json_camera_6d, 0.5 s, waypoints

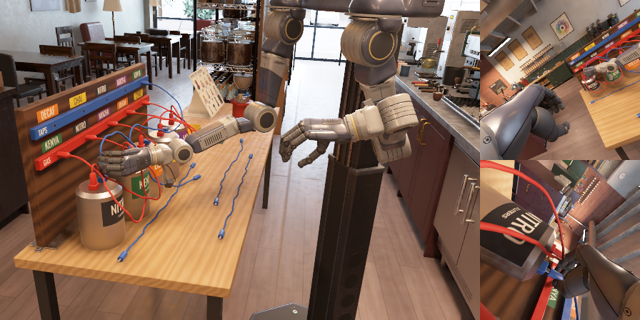R -410 19 1222, -99 -2 16, -15 33 -93, 11, tips 14 33 124, 20 59 126, 3 58 126, -13 54 122, -28 54 109. L 124 -5 925, -50 74 45, 86 50 12, 27, tips 15 -26 124, 21 -67 125, 4 -68 125, -13 -68 121, -27 -70 109. Base. Camera 734, 4 -93 -37
{"right": {"position": [-0.410, 0.019, 1.222], "rotation": [0.035, 0.942, 0.334, -0.155, 0.335, -0.929], "gripper": 0.011, "thumb": [0.014, 0.033, 0.124], "index": [0.020, 0.059, 0.126], "middle": [0.003, 0.058, 0.126], "ring": [-0.013, 0.054, 0.122], "little": [-0.028, 0.054, 0.109]}, "left": {"position": [0.124, -0.005, 0.925], "rotation": [0.143, -0.447, 0.883, 0.856, 0.504, 0.117], "gripper": 0.027, "thumb": [0.015, -0.026, 0.124], "index": [0.021, -0.067, 0.125], "middle": [0.004, -0.068, 0.125], "ring": [-0.013, -0.068, 0.121], "little": [-0.027, -0.070, 0.109]}, "base": [0.000, 0.000, 0.000]}

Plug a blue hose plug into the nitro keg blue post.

{"right": {"position": [-0.411, 0.022, 1.226], "rotation": [0.040, 0.940, 0.338, -0.155, 0.340, -0.928], "gripper": 0.000, "thumb": [0.018, 0.064, 0.111], "index": [0.020, 0.042, 0.119], "middle": [0.004, 0.049, 0.121], "ring": [-0.013, 0.051, 0.121], "little": [-0.028, 0.054, 0.109]}, "left": {"position": [0.123, -0.005, 0.925], "rotation": [0.143, -0.446, 0.884, 0.856, 0.503, 0.116], "gripper": 0.027, "thumb": [0.015, -0.026, 0.124], "index": [0.021, -0.067, 0.125], "middle": [0.004, -0.068, 0.125], "ring": [-0.013, -0.068, 0.121], "little": [-0.027, -0.070, 0.109]}, "base": [0.000, 0.000, 0.000]}
